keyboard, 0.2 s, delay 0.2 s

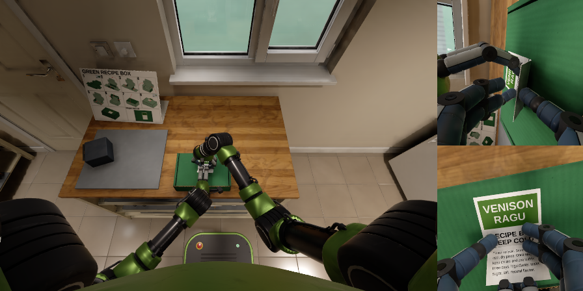R -65 836 376, 0 100 1, 100 0 -9, 28, tips 0 -24 145, 12 22 146, -12 22 146. L -64 816 331, 2 41 91, -1 91 -41, 17, tips 0 20 146, 12 -14 146, -12 -15 147. Base. Head 0 60. Camera 1755, 0 87 50, 100 0 0

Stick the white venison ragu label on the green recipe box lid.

R> s1 z3 L> a1 r3 s16 x14 thumb 0 -2 0
